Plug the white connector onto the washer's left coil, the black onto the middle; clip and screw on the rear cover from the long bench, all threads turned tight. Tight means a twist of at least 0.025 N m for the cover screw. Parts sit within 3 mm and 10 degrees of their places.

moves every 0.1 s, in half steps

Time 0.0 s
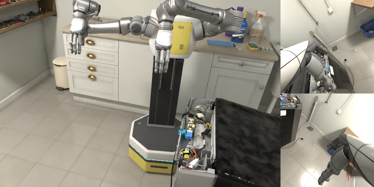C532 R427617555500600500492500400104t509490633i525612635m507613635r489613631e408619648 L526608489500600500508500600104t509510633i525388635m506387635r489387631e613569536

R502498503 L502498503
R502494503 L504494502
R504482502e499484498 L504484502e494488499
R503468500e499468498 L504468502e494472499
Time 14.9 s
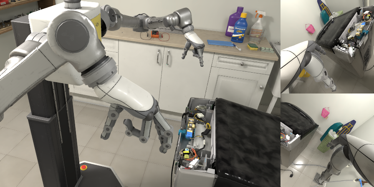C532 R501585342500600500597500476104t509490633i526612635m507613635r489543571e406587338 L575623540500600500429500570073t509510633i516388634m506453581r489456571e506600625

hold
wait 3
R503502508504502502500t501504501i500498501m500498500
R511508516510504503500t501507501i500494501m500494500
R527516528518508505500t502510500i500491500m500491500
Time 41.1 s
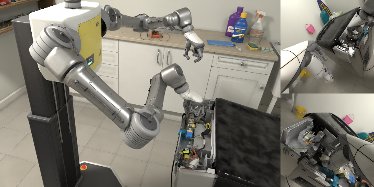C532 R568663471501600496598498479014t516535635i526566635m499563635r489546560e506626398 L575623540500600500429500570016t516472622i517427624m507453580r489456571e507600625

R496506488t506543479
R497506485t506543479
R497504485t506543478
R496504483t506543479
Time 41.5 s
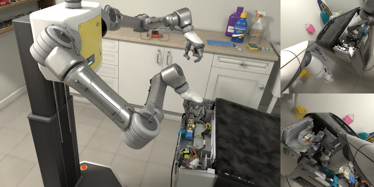C532 R568663471501600496598499480014t516535634i526566635m500563635r489546560e505626398 L575623541500600500429500570016t516472622i517427624m507453580r489456571e507600625

R497502482t506543479
Rt506543478
Rt506543478
Rt506543478
Rt506543478
R497504485t506543479
R498504487t506543479
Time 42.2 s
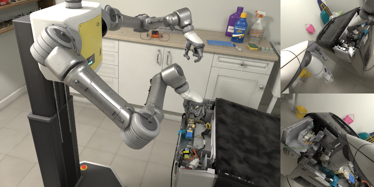C532 R568663471500600497598499480014t516535634i526566635m500563635r489546560e505626397 L575623541500600500429500570016t516472622i517427624m507453580r489456571e507600625

R500502493t506543478
R500502497t506543478
R501502502t506543478
R502502503t506543479
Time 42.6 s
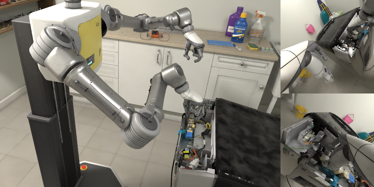C532 R568663471500600496598499479014t516535634i526566635m499563635r489546560e506626399 L575623540500600500429500570016t516472622i517427624m507453580r489456571e507600624

R502502503500500500500t506543479
R502502503t506543479
Rt506543478
Rt506543479
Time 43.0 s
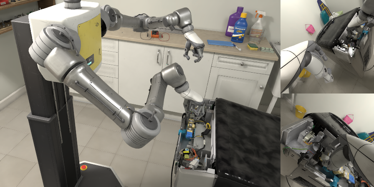C532 R569663472501600496598499479012t516536634i525566635m500561634r489546560e506626399 L575623540500600500429500570016t516472622i517427624m507453580r489456571e507600625

Rt506542479
R500500503t506542479
R498494501t506542479
R500488500t506542479
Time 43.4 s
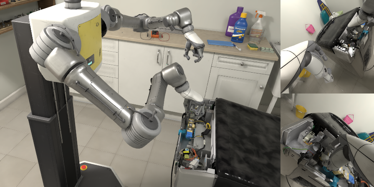C532 R569663472500600496598499479010t516536634i526566635m501559634r489546560e506626399 L575623540500600500429500570016t516472622i517427624m507453580r489456571e506600625

R499480498500504500500t506542479
R502474499498510501500t506542478i497480492
R507472500498520504500t506542479i496479492
R512476499496530508500t505541479m504484490
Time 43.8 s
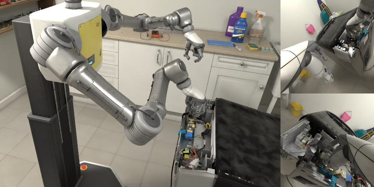C532 R570659472497600495595501470005t517542633i528573637m502555632r489546560e508625402 L575623540500600500429500570016t516472622i517427624m507453580r489456571e506600625

R513492501496536512500t504534482m504490494e524490552
R514496500495536513500t503525488i496476492m502494497r500501499e527480549
R514498500495536513500t503526487i496472491m499499500e533464540
R514496500496536512500t503528486i496471491m499498500e537450535
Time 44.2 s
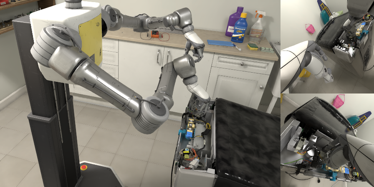C532 R573659472486599494583509445000t518546632i528575637m506547628r489547559e513621411 L575623540500600500429500570016t516472622i517427624m507453580r489456571e507600625

R512496499496536512500t504532483i494469490m500496498e537444532
R513494498496536512500t504533481i493468489m500495497r500500501e534444535
R513494498496536512500t504533482m499494497e532444536
R514496500496536512500t504533481i495466488e530444540
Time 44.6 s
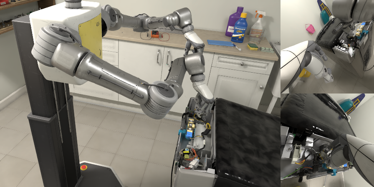C532 R576659472475597497565514425000t518546632i525577638m506546628r489547560e520610418 L575623540500600500429500570016t516472622i517427624m507453580r489456571e506600625

R513496498496536512500t504533482e527446542
R513496498496534512500t504534481e524446544
R512498496495532511500t504534481m499495497e518454546
R509502499497526510500t504534481i486469489e510468542
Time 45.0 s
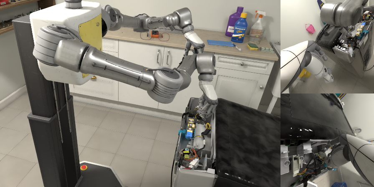C532 R578658472466594501543516411000t518547632i536573637m506546629r489547560e525599426 L575623540500600500429500570016t516472622i517427624m507453580r489456571e507600625

R503508498499516506500t504534481e505482528
R500514497t504534481e503488515
R498512497t504534481i493465488m499495497e503490508
R498508497t504534481e500498507
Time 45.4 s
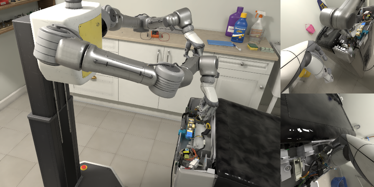C532 R579661472465594502538517409000t518547632i522578638m506545628r489547560e526596429 L575623540500600500429500570016t516472622i517427624m507453580r489456571e507600625

Rt504534480i497463487e500500507
Rt504535480
Rt504535480
Rt504535480
Rt504531483i502467490m500498498r500499500
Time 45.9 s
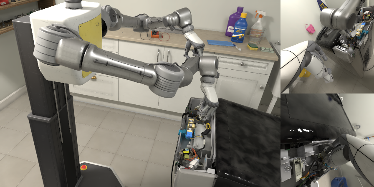C532 R579661472465594503539517409000t518547632i520578638m506544628r489547560e526596430 L575623540500600500429500570016t516472622i517427624m507453580r489456571e507600625

Rt501514493i503475493m501509503r500498504
Rt497489501i504490497m501522506r500499505
Rt496479502i501499497m502530507r500497508
R496502501t496477502i500499497m501528507r500498508
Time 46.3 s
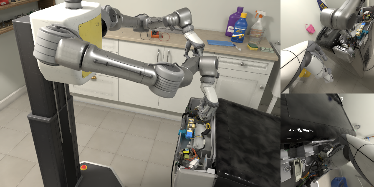C532 R579661472465594503539517409010t517540633i527579637m506553628r489545566e526596429 L575623540500600500429500570016t516472622i517427624m507453580r489456571e507600625

Rt496479501m502530507r500499505
Rt497484500i497490497m502528506r500500503
R498498497t498487500i496487498m502528506
Rt498488500i494484497m503528506
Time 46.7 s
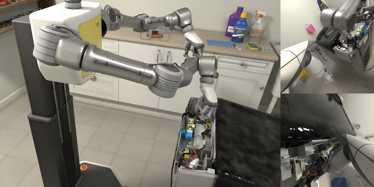C532 R579662473465594502539517409036t515526633i530588636m505567631r489544571e526596430 L575623540500600500429500570016t516472622i517427624m507453580r489456571e507600625

Rt498489501i493480497m503528506
Ri493478497m503529506
Rt498491502i492475496m504531506
Rt499493502i492473495m506532506
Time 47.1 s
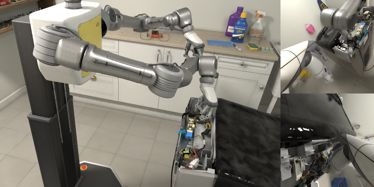C532 R579662472465594502538516409040t514523633i531588636m504570633r489544572e526596430 L575623540500600500429500570016t516472622i517427624m507453580r489456571e507600625

Ri491470494m507532505
Rt499494501i491468493m508534505
Ri496484496m503505500
Rt501505500i501506503m499491500
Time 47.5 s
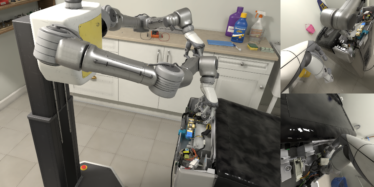C532 R579662472465594502538517409044t513517635i522559630m510597638r489544572e526596430 L575623540500600500429500570016t516472622i517427624m507453580r489456571e507600625

Rt501507499i501513504m498487499
Rt501507499i503514504m498486498
Ri503509502m498489498
Rt500502500m499492498
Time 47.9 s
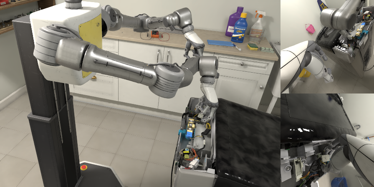C532 R579662472465594502539517409037t514524634i524574635m508580636r489544572e526596429 L575623540500600500429500570016t516472622i517427624m507453580r489456571e507600625

Ri501502500
hold
R496490498
R496482498e505480504
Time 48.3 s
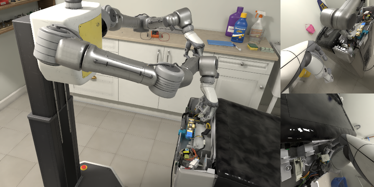C532 R579661472465594502539517409035t514525634i525576635m507576635r489544572e526596429 L575623540500600500429500570016t516472622i517427624m507453580r489456571e507600625

R499480498502492499500e508466497
R500482500503484498500e509460491
R498488501505474497500e509460484
R501492502507468495500e507462483
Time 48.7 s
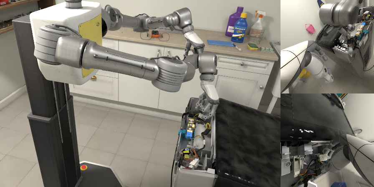C532 R579658473466594500549518414035t514525634i525576635m507576635r489544572e528588426 L575623540500600500429500570016t516472622i517427624m507453580r489456571e506600625

R501494502507466495500e503468476
R501494502508466497500
R500494500508466497500
R500494500507464495500
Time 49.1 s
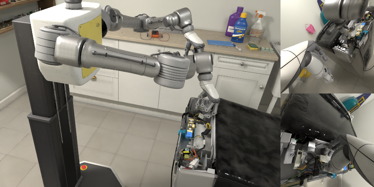C532 R580657473469595497569520430035t514525634i525576635m507576635r489544572e528583420 L575623540500600500429500570016t516472622i517427624m507453580r489456571e507600625

R500496500507464495500
R500496500507466495500
R500496503507472495500
R500496500505476497500
